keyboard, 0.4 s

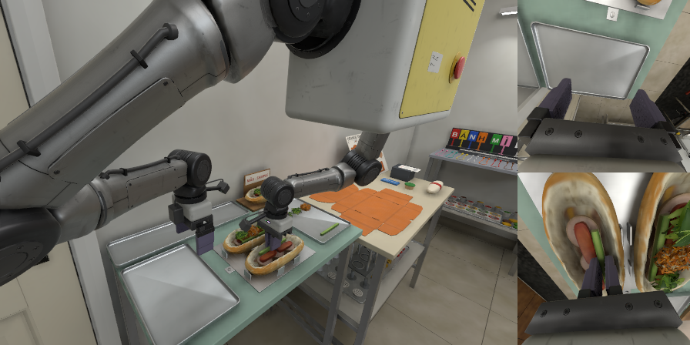R 63 461 613, 0 100 0, -67 0 74, 9. L -140 352 484, 1 100 0, 67 0 -75, 94. Camera 514, 1 35 94, 100 -4 0

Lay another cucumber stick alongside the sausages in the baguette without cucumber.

R> f1 z15
